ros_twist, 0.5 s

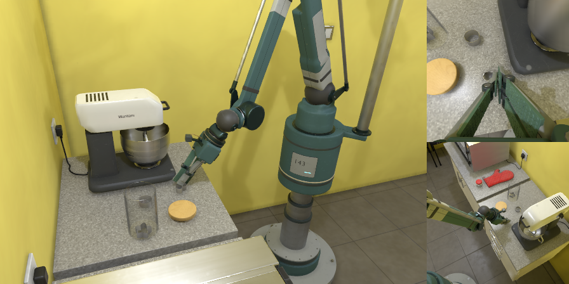R 672 -375 906, 33 -46 -82, -82 -58 0, 0. Camera 1607 200 1680, -79 -38 -48, -44 90 3

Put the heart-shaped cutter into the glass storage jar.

twist: {linear: {x: 0.031, y: 0.001, z: 0.115}, angular: {x: 0.01, y: 0.01, z: 0.00}}
gripper: {position: 0.000}
